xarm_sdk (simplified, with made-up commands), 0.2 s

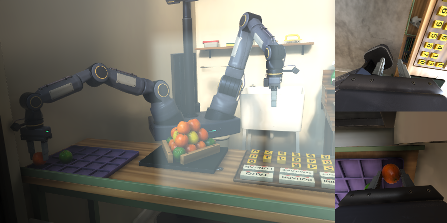R 388 -729 51, 0 0 -100, -48 -88 0, 51. L 375 281 183, 0 0 -100, 88 -47 0, 36. Base. Camera 1615 -421 443, -97 17 -20, 18 98 -5
right.set_servo_cartesian([388.2, -728.9, 51.5, -180.0, 0.0, -28.8])
right.set_gripper_position(395)
left.set_servo_cartesian([374.7, 280.5, 182.9, -179.8, 0.0, 61.9])
left.set_gripper_position(280)
base.move(0.0, 0.0, 0.0)

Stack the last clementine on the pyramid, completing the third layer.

right.set_servo_cartesian([388.0, -716.0, 89.1, -179.9, 0.1, -24.8])
right.set_gripper_position(370)
left.set_servo_cartesian([374.5, 280.7, 182.8, -179.8, 0.1, 61.9])
